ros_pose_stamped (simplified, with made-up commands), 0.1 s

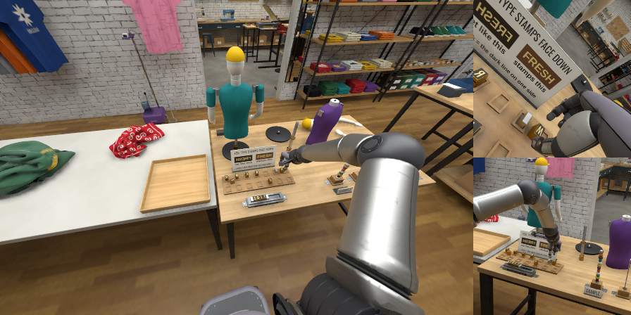R 563 -379 73, 0 6 -100, 99 -17 -1, 18, tips 12 18 105, 12 60 106, 6 37 62, -9 34 55. Camera 129 -24 662, 67 -19 -72, -27 -96 0
pose: {position: {x: 0.5628, y: -0.3793, z: 0.0728}, orientation: {x: -0.763, y: -0.645, z: -0.021, w: 0.024}}
gripper: {position: 0.0182}
thumb: {thumb_x: 0.0123, thumb_y: 0.0178, thumb_z: 0.1048}
index: {index_x: 0.0124, index_y: 0.0605, index_z: 0.1056}
middle: {middle_x: 0.0057, middle_y: 0.0366, middle_z: 0.0620}
ring: {ring_x: -0.0085, ring_y: 0.0336, ring_z: 0.0555}

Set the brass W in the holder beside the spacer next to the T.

pose: {position: {x: 0.5741, y: -0.3919, z: 0.0556}, orientation: {x: -0.766, y: -0.642, z: -0.012, w: 0.014}}
gripper: {position: 0.0180}
thumb: {thumb_x: 0.0124, thumb_y: 0.0175, thumb_z: 0.1047}
index: {index_x: 0.0123, index_y: 0.0602, index_z: 0.1056}
middle: {middle_x: 0.0057, middle_y: 0.0367, middle_z: 0.0621}
ring: {ring_x: -0.0085, ring_y: 0.0336, ring_z: 0.0556}
